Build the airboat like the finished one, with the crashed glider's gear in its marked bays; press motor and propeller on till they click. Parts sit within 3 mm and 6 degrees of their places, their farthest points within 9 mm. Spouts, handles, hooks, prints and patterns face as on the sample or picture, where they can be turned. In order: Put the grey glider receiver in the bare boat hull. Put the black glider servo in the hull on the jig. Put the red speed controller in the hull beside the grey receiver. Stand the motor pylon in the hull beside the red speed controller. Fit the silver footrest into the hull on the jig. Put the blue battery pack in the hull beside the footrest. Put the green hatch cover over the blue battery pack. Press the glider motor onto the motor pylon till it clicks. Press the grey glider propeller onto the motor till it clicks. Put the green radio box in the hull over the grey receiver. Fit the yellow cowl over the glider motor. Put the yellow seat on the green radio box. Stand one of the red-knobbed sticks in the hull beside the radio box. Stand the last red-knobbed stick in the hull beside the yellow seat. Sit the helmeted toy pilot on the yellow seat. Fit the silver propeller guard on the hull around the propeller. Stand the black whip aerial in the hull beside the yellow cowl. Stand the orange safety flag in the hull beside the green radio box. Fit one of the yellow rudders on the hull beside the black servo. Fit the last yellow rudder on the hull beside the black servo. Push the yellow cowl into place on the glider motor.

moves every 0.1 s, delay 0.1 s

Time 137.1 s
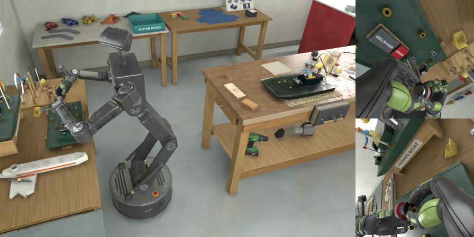C539 R311765642532501405418551473014t515532625i524561625m506561626r490540566l478539560e383777726 L317765625467496594499400495027t515474625i521432625m504433625r488432622l472430609e384741523

R503498493
R503497493
R503497493
R502497494 L501499500
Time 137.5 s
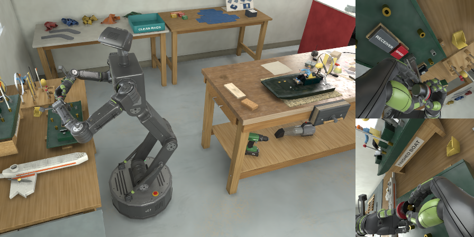C539 R312764640532501405418551473014t515532625i524561625m506561625r490540566l478539560e382777725 L317765625467496594499400495027t515474625i521432625m504433625r488432622l472430609e384741523

R502498494
R503498494m500499500
R503499494
R503499495
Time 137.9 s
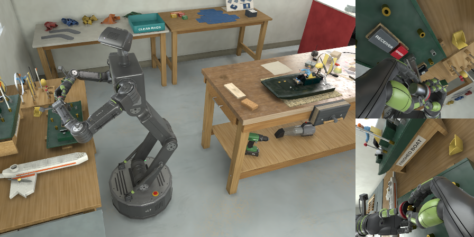C539 R313764637532501405418551473014t515532625i524561625m506561625r490540566l478539560e381777724 L317765625467496594499400495027t515474625i521432625m504433625r488432622l472430609e384741523

hold
R502498498499500500500m500501500 L501499500
Rt500501499 Lt499499500
hold
